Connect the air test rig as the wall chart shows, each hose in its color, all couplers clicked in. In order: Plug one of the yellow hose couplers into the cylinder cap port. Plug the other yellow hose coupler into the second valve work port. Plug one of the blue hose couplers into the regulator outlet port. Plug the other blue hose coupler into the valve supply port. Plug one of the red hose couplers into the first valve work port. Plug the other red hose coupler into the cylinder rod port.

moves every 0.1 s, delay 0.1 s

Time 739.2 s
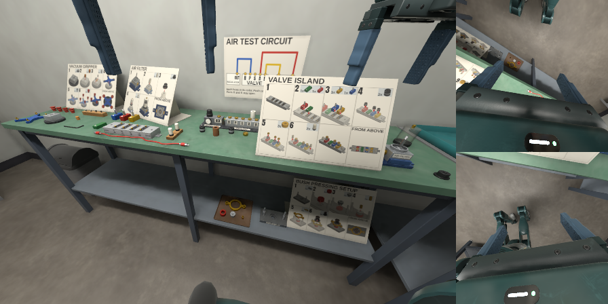C534 R565512322500600500599500513110e602485262 L478506307500600500401500487110e427474257

hold
R500499500 L500499500
R500495500e500495500 L500495500e500495500
R500490500e500490500 L500490500e500490500
R500486500e500485500 L500486500e500485500
R500482500e500482500 L500482500e500482500
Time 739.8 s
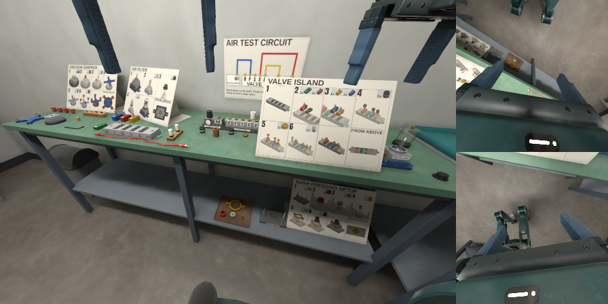C534 R565512322500600500599500513110e602485262 L478506307500600500401500487110e427474257

R500478500e499480500 L500478500e501480500
R500475500e498479501 L500475500e502480501
R500477500e499479500 L500477500e501480501
R500479500e499479500 L500479500e500480500
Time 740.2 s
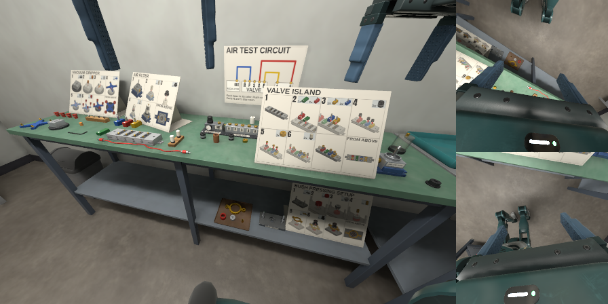C534 R565510322499600500599501513110e602485262 L478504307500600501401500487110e428473257

R500481500e500480500 L500482500e500480500
R500481500e501481500 L500481500e500480500
R500480500e500480500 L500480500e500480500
R500481500e500480500 L500481500e500480500
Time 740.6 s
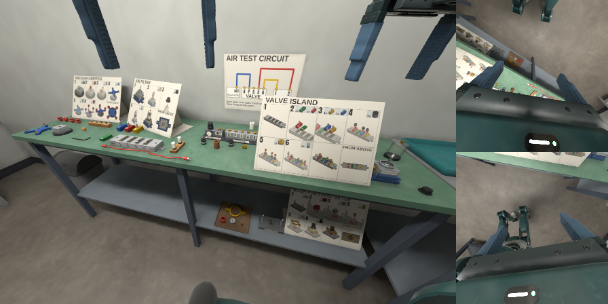C534 R565510322500600500599500513110e602484262 L478504307500600500401500487110e428473257

R500481500e500480500 L500480500e500480500
R500481500e501480500 L500480500e500480500
R500479500e500480500 L500480500e500480500
R500480500e500480500 L500481500e500480500
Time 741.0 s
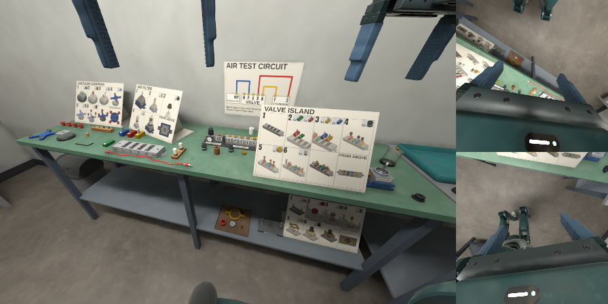C534 R565511322500600500599500513110e602483262 L479504307500600500401500487110e428472257

R500480500e500480500 L500480500e500480500
R500480500e500480500 L500479500e500480500
R500481500e500480500 L500480500e500480500
R500481500e500480500 L500481500e500480500
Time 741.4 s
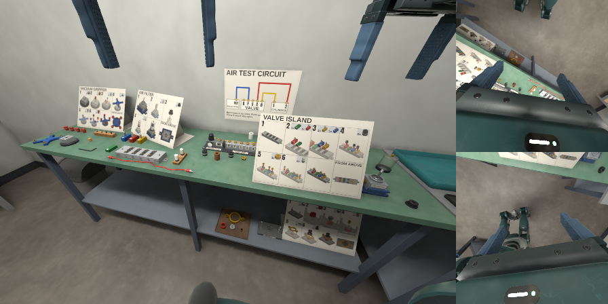C534 R565510322500600500599500513110e602484262 L478504307500600500401500487110e428473257

R500480500e500480500 L500481500e500480500
R500479500e500480500 L500480500e500480500
R500480500e500480500 L500480500e500480500
R500481500e500480500 L500480500e500480500
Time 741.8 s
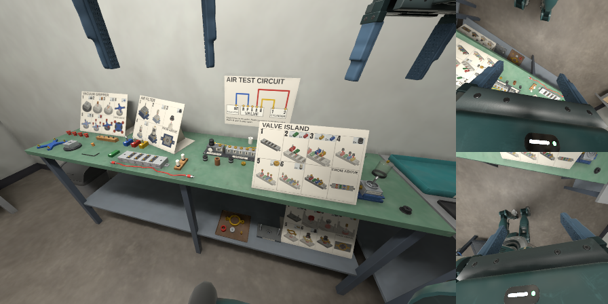C534 R565510322500600500599500513110e602484262 L478504307500600500401500487110e428473257

R500481500e501480500 L500481500e500480500
R500481500e501480500 L500481500e499480500
R500482500e501480500 L500482500e499480500
R500486500e502482500 L500486500e498480500
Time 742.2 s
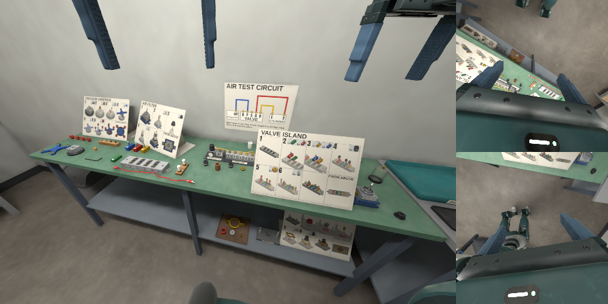C534 R565511322500600500599500513110e602485262 L478505307500600500401500487110e428473257

R500490500e502487500 L500490500e498486500
R500495500 L500495500e499494500
hold
hold
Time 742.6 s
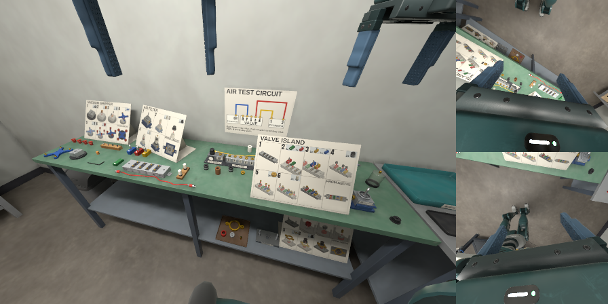C534 R565513322500600500599500513110e602485262 L479506307500600500401500487110e427474257

hold
R500499500
B501501498
B504502491
B507504483
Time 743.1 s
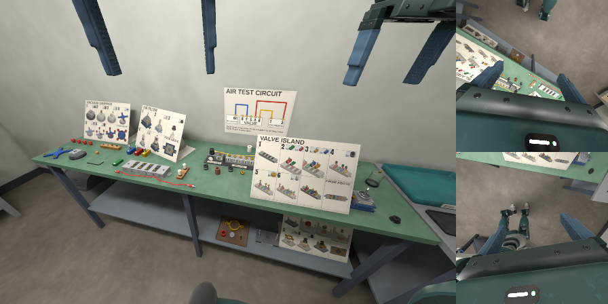C534 R565512322500600500599500513110e602485262 L478506307500600501401500487110e427474257

B511507474
B515509466
B518511458
B521512451
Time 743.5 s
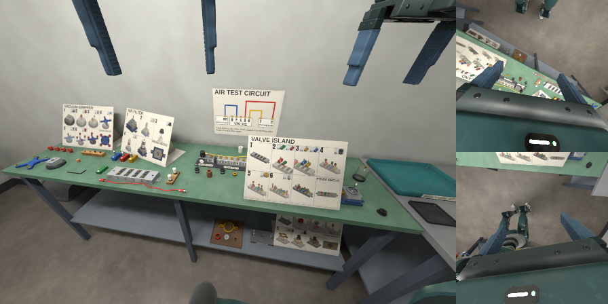C534 R565512322500600500599500513110e603485263 L478506307500600501401500487110e427474255

B524514445
B527515439
B529516433
B531517429
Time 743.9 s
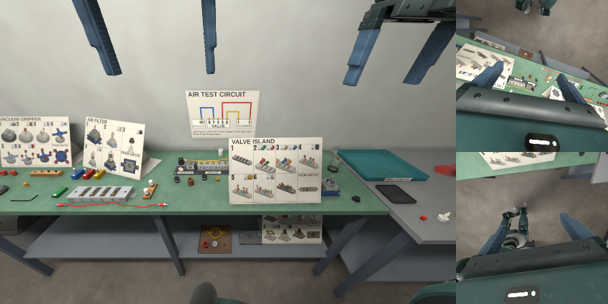C534 R565512322500600500599500513110e603485263 L478506307500600501401500487110e428474254

B533518425
B534518423
B535519421
B535519420
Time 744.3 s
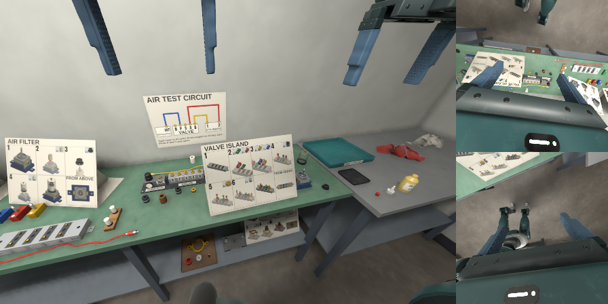C534 R565512322500600500599500513110e603485264 L478506307500600500401500487110e428474253

B535519420
B535519421
B534518423
B532517426
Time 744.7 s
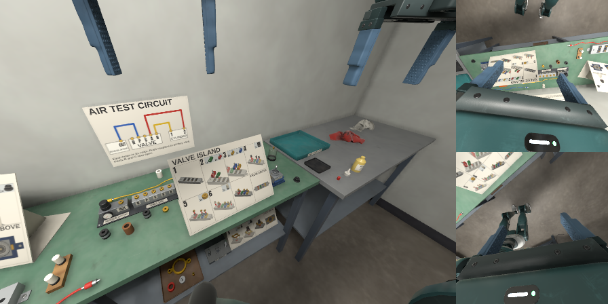C534 R565512322499600500599501513110e603485263 L478506307500600500401500487110e428474253

B531517430
B529516434
B526515439
B523513446
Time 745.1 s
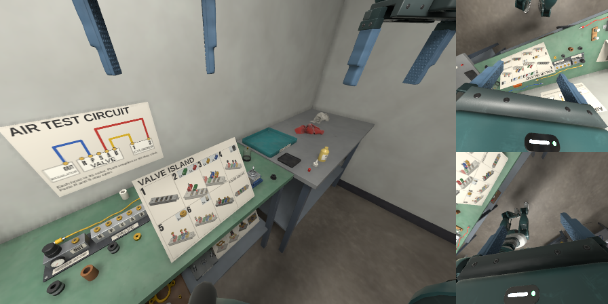C534 R565512322500600500599500513110e603485263 L479506307500600500401500487110e428474254

B521512453
B518510460
B514508467
B510506475
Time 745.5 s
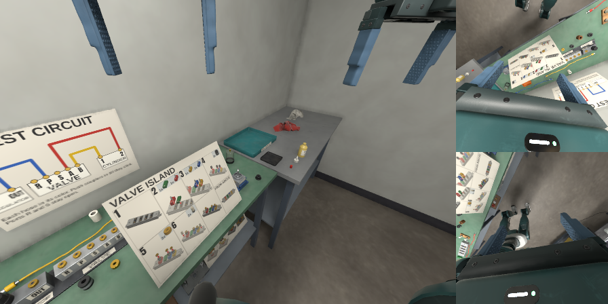C534 R565512322500600500599500513110e603485262 L478506307500600500401500487110e427474255

B507505484
B503503492
hold
hold
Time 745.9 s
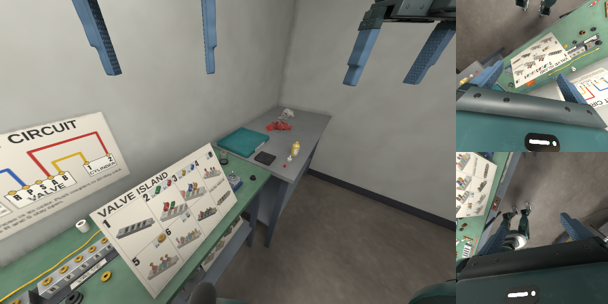C534 R565512322500600500599500513110e603485262 L478506307500600500401500487110e427474257

hold
hold
hold
hold
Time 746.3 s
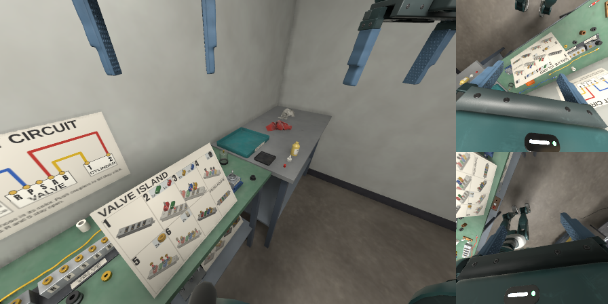C534 R565512322500600500599500513110e602485262 L479506307500600500401500487110e427474257

hold
L498503502500498500460
L495508506499496499460
L490516511498492497460
L485523515498488496460
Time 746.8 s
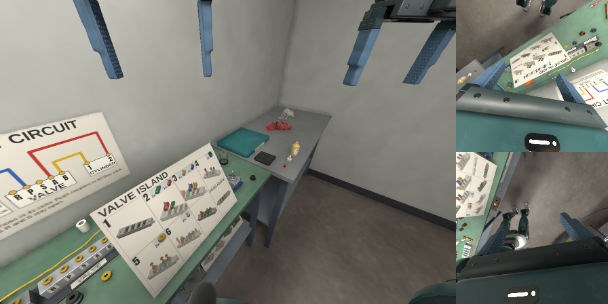C534 R565512322500600500599500513110e602485262 L477509309501600500402501483097e424475258

L480531520498485495468e476514513
L476538525497482494500
L473542527497481493500
L473542528498481493500e471523514
